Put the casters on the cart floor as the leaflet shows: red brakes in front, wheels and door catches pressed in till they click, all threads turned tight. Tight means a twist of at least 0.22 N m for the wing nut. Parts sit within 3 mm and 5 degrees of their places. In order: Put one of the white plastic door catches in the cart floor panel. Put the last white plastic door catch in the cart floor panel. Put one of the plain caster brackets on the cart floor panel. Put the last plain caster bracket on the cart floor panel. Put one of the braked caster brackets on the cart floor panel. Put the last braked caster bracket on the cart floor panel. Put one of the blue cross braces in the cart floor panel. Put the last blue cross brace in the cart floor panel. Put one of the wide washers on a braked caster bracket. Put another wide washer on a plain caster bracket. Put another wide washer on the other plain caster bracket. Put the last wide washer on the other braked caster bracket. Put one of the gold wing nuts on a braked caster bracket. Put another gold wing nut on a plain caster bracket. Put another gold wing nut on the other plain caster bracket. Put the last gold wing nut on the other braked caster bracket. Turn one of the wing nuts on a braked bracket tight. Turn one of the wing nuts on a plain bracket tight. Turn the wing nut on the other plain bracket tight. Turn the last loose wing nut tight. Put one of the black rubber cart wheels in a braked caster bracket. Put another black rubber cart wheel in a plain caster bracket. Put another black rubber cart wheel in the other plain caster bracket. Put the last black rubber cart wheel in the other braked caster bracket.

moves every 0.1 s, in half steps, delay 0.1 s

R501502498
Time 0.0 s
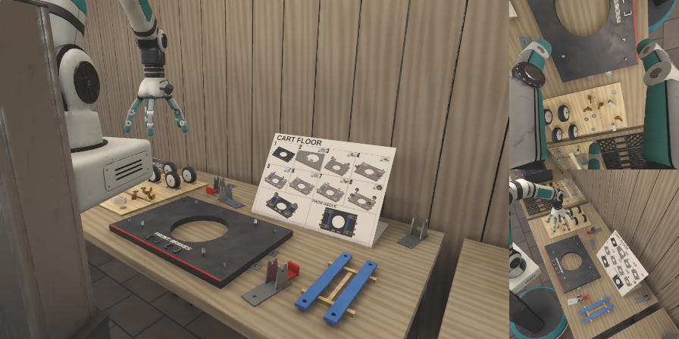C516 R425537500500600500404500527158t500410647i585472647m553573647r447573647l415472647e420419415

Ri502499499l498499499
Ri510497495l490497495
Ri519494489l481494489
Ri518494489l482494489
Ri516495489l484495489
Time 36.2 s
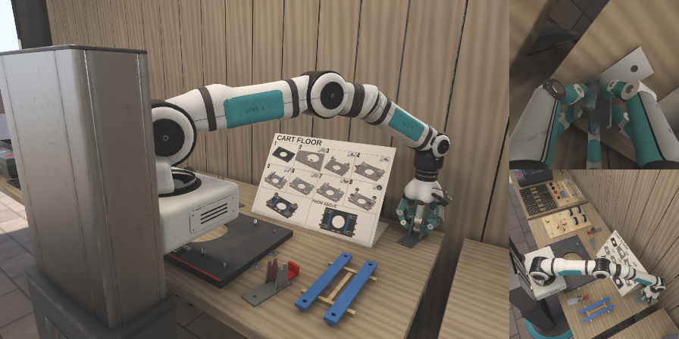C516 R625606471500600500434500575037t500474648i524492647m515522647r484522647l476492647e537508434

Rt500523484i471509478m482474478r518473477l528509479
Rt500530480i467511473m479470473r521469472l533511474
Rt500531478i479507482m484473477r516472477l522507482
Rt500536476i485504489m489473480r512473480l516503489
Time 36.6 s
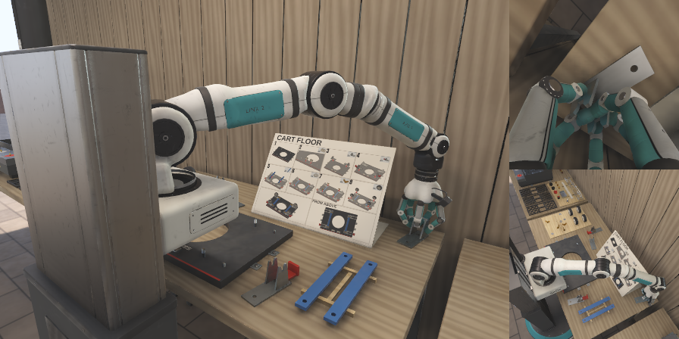C516 R625607471500600500434500575027t500472646i504500633m506517641r493517641l494500633e537508434

Rt500534478m491472480r511472480
Rm491471480r510471480
Ri484503488m492471479r509470479
hold
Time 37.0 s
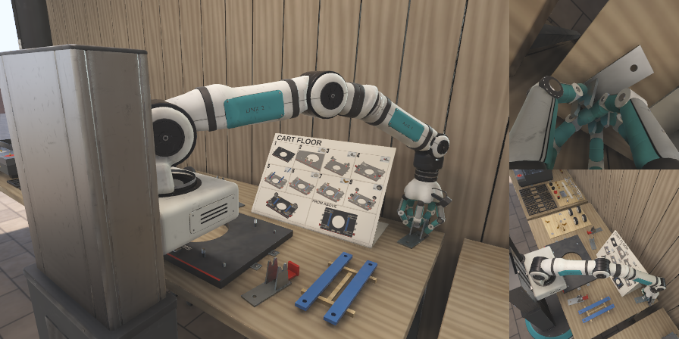C516 R625607471500600500434500575026t500472646i504501634m506516642r493516642l494500635e537508434

R498496499m494470478r507469478l516503487
R498486499
R499470497t500535477i484503487m495469479r505469479
R494438493500504500500
R487408488500508500500m497469480r504469480
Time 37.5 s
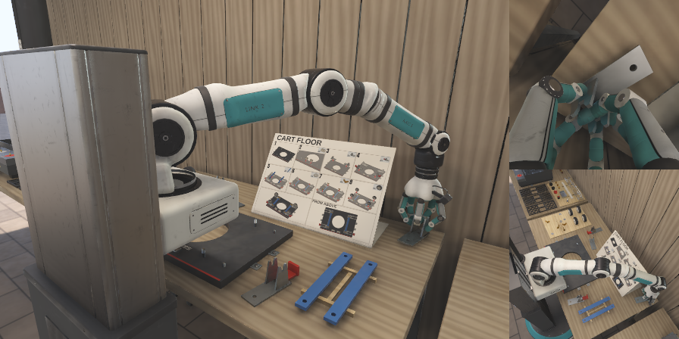C516 R625604471500600500434500575026t500472646i504501634m506516642r493516642l494500635e536506434

R474394474500512500500m498469480r503469480
R460398455499518502500
R443414438499524502500t500536476m499468480r501468480
R430436424499528502500m500468480r500468480
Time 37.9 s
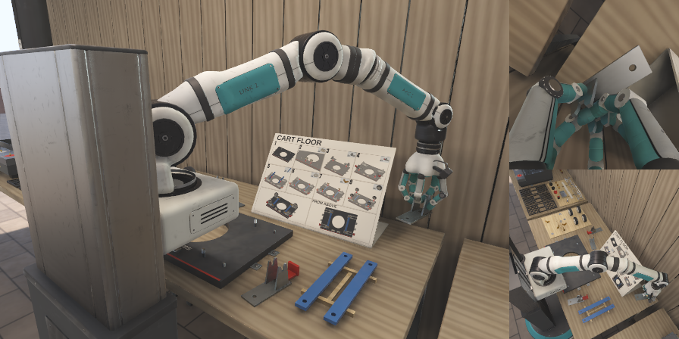C516 R620583466500600500442500581026t500472646i504501634m507516642r493516642l494500635e530486430

R419458413499532502500m501468481r500468481
R413474406499534502500
R409486406497536501500t500536475m503468481r498468481
R403494409497538501500
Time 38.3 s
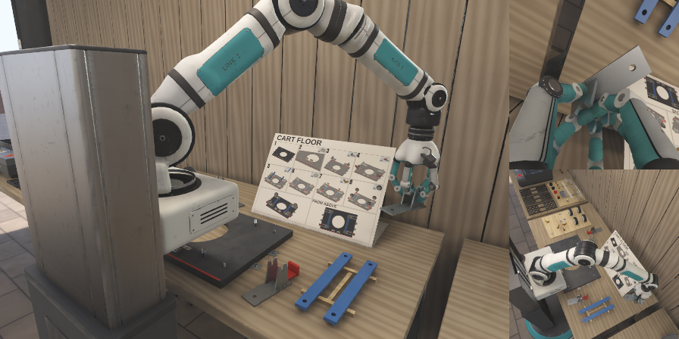C516 R603573448500600501462499593026t500472646i504500635m507516642r492516642l494500635e517463420

R395500423499538502500m504468481r497468481
R387502439499538502500
R377500467499540502500
R372500497499540502500
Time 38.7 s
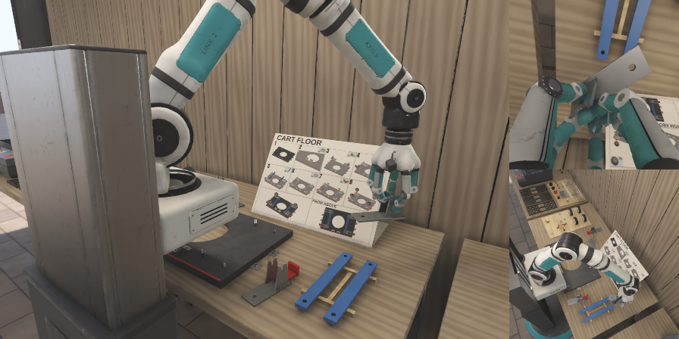C516 R581572431500600500490500599026t500471646i504500635m507515642r492515642l494500635e501449412

R376500529499538502500
R385500554499538502500
R394502573499538502500
R402504585499536502500
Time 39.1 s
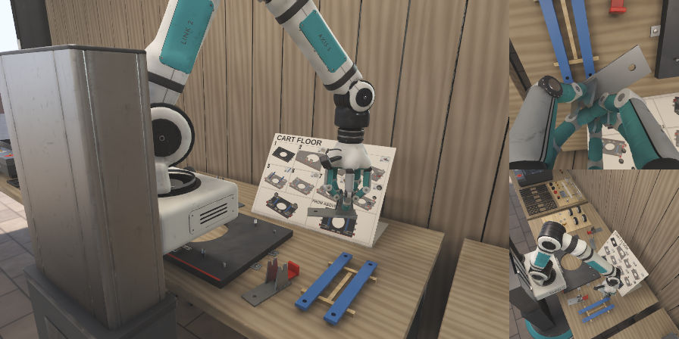C516 R554572436501600500520500598026t500471646i504500635m507515642r492515642l494500635e483441410

R406508591501534503500t500537474
R410516593501532503500
R414532590502530501500
R418550583502528501500
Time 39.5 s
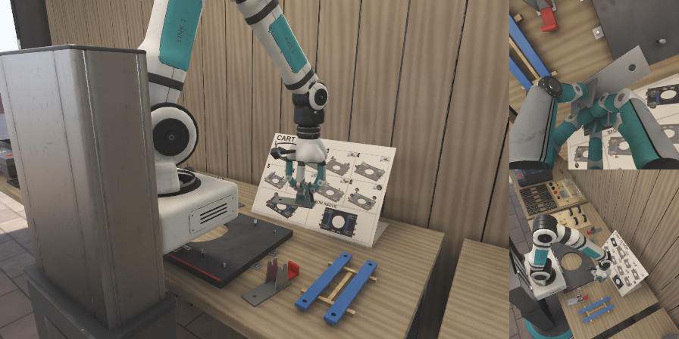C516 R533574455501600500545500589026t500471646i504500635m507515642r492515642l494500635e474439414

R440566562501522503500
R465574538501514503500
R486558518
R497534507
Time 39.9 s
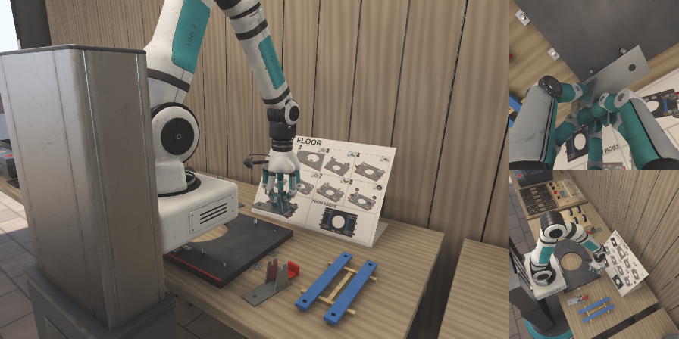C516 R520587468500600499559500580026t500471646i504500635m507515642r492515642l494500635e478442425

R501514503
R500506500t500538473r497469482
hold
hold
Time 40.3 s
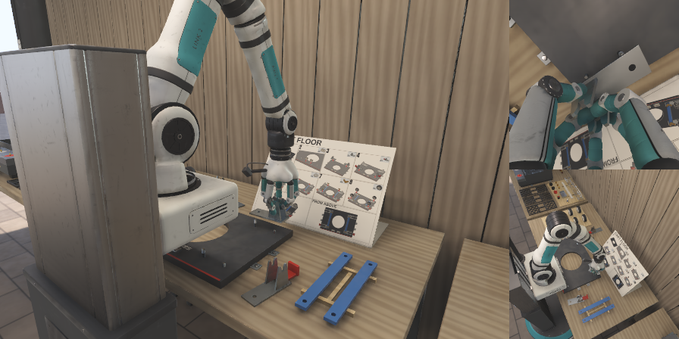C516 R519592469500600500560500580026t500471646i504500635m507515642r492515642l494500635e481444428

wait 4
Rt500538472m504469482
hold
hold
R497504492501500503500
R493508486503500503500
R492512484502500505500
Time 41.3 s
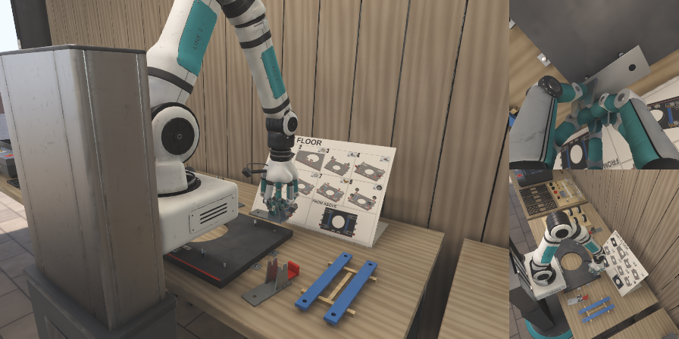C516 R519592468499600500560500580026t500471646i504500635m507516642r492515642l494500635e481444428

R492516484
R494520489501498503500
R497522497
R500522500
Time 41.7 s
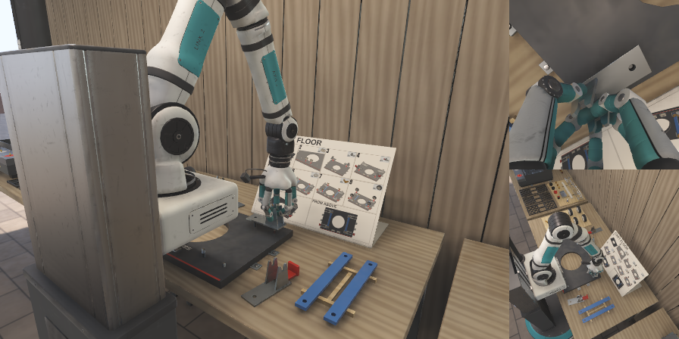C516 R517596466497600502559501581026t500471646i504500635m507516642r492515642l494500635e483445428

R501522498
R499522497
R501520498
R500512500
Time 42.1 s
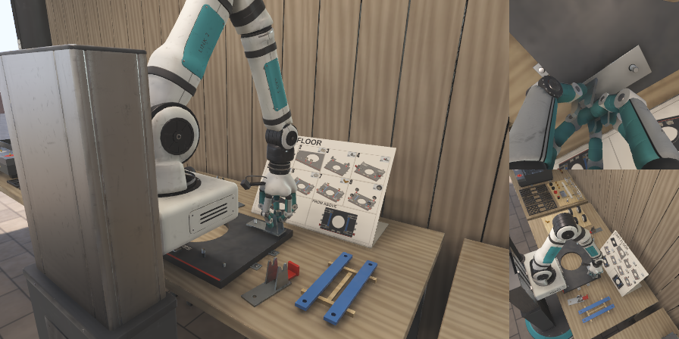C516 R517601466497600501559501581026t500471646i504500635m507516642r492515642l494500635e487447432

R500504500
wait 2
Rt500522488i491502494m500483492r501484492l509502494
R500498500t500499500i499500500m500499500r500499500l501500500
Ri501500500m501500500r499500500l499500500
R501494498m501501500r499500500
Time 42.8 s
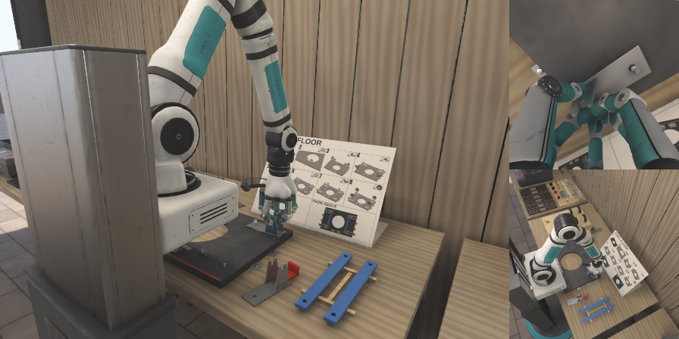C516 R517601466497600501559501581027t500470646i505500635m507516643r492516643l493500636e487448432

R499480497t500500499r499500500l500500499
R497462501i500500499m501500499r499500499l500500499
R489442517500502500500t500496500i505499501m504503500r496504500l495499501
R479432537500504500500t500493500i517494506m510510501r490510501l484494506
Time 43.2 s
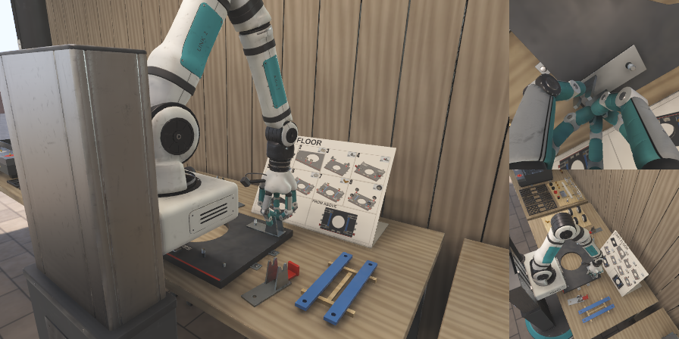C516 R517597466497600502559501581031t500468646i506499636m508518643r491518643l492499636e484446429

R460450570498506499500t500493500i522492509m510510503r490510503l481493508
R445476598498508499500t500497500i520492508m508507503l482493508
R438494611500508500500t500501500i513495505r496503502l488495505
R435500612500510500500t500503500i507497503m502501501l493497503
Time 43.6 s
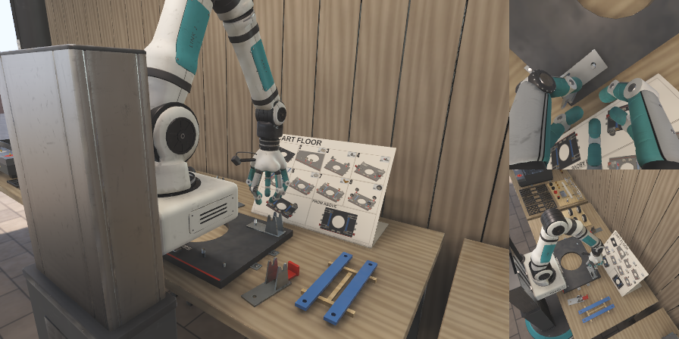C516 R509586481498600501563501578053t500461646i525493643m518527645r481527645l475493643e475443429

R435504612500510500500t500503501i504498502m501501501r499501501
R435504612500510500500l498499501
R437504612500512500500t500501500
R437504612502512501500i501500500m501500500l499499500
